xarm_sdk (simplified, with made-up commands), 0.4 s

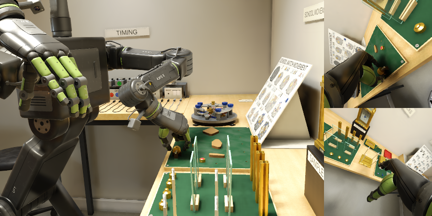R 350 -458 254, 0 0 -100, 100 0 0, 96, tips 15 -12 123, 21 106 124, 4 106 125, -13 107 122, -28 104 102. L 400 -8 28, -8 43 -90, -98 -19 0, 18, tips 15 -24 124, 15 -71 126, 6 -43 74, -10 -40 66, -21 -39 60. Base. Camera 683 -835 344, -36 91 -21, 93 35 -5
right.set_servo_cartesian([350.0, -458.0, 253.6, -179.9, -0.1, 90.0])
right.set_gripper_position(850)
right.move_thumb(14.9, -12.0, 123.1)
right.move_index(21.1, 105.6, 124.2)
right.move_middle(4.0, 106.3, 125.3)
right.move_ring(-12.5, 106.7, 121.6)
right.move_little(-28.1, 104.4, 102.2)
left.set_servo_cartesian([400.2, -7.8, 28.1, 180.0, 25.9, -79.0])
left.set_gripper_position(162)
left.move_thumb(15.2, -23.8, 124.2)
left.move_index(14.9, -70.7, 125.6)
left.move_middle(6.3, -43.3, 74.3)
left.move_ring(-9.8, -40.2, 65.9)
left.move_little(-21.3, -38.9, 59.5)
base.move(0.0, 0.0, 0.0)

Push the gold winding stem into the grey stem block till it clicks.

right.set_servo_cartesian([349.9, -458.1, 253.9, -179.9, 0.0, 90.0])
left.set_servo_cartesian([400.1, -7.6, 24.5, 180.1, 25.9, -78.9])
left.set_gripper_position(165)
left.move_thumb(15.4, -23.7, 124.2)
left.move_index(14.6, -70.7, 125.6)
left.move_middle(6.3, -43.4, 74.5)
left.move_little(-21.4, -39.0, 59.3)
base.move(0.0, -0.1, 0.0)
